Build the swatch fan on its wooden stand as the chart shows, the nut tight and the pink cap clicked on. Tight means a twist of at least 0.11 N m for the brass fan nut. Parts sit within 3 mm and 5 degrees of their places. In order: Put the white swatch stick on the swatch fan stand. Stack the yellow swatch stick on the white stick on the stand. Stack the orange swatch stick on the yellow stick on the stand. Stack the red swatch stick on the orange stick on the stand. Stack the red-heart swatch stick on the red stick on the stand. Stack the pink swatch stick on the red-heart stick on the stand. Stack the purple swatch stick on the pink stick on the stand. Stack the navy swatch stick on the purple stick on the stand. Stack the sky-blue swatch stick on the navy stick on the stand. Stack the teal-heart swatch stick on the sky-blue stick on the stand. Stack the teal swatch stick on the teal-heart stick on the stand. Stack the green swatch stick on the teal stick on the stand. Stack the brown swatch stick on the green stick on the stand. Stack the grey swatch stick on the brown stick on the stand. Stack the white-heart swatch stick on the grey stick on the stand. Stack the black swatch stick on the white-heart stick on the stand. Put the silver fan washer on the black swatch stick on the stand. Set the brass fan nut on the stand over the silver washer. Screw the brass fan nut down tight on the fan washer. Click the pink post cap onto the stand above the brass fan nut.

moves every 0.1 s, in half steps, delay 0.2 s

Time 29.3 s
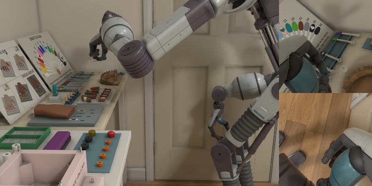C516 R619687668558577475428563529037t521529653i530587655m506587654e709584652 L441574671496600500582503443000t524454634i528431636m509446586e494551547

L535500482496464499500
L537500484496466499500
L534502481496468499500e506514520
L536504481496472499500e506512513
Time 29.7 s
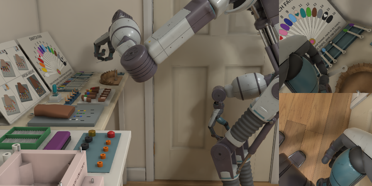C516 R619687668558577475428563529037t521529653i530587655m506587654e709584652 L449573667497600498595503468000t524454634i528431636m509446586e497555550

L536508481497480498500
L531512485497490498500
L525512488
L514508493
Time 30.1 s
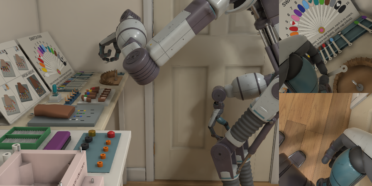C516 R619687668558577475428563529037t521529653i530587655m506587654e709584652 L458574662497600497599502489000t524454634i528431636m509446586e500559552

hold
hold
hold
L498522506498498499500
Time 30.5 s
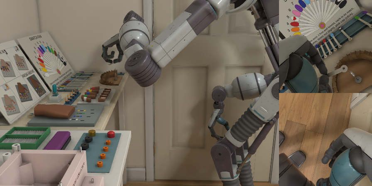C516 R619687668558577475428563529037t521529653i530587655m506587654e709584652 L461576660498600495599502490000t524454634i528431636m509446586e500560551

L495542511
L495540508
L498526503
L500518500
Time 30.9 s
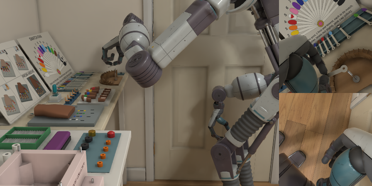C516 R619687667558577475428563529037t521529653i530587655m506587654e709584652 L460580662499600495600501491000t524454634i528431636m509446586e501561552

L500512500
L500508500
L502508501500498500500
L500506500
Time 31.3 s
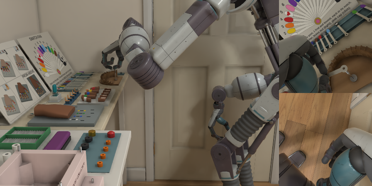C516 R619687667558577475428563529037t521529653i530587655m506587654e709584652 L460585662498600495600501491000t524454634i528431636m509446586e503563552

hold
L498502499
L501502498
L503502499
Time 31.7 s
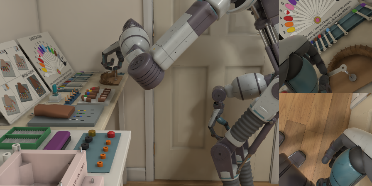C516 R619687668558577475428563529037t521529653i530587655m506587654e709584652 L460586662498600495600501491000t524454634i528431636m509446586e503563552

hold
L501502503
hold
L497502501
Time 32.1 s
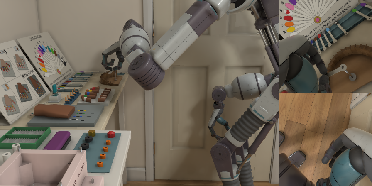C516 R619687668558577475428563529037t521529653i530587655m506587654e709584652 L460586662498600495600501491000t524454634i528431636m509446586e504563552

L498502499
L499504497e497494493
L501504498
L500502500
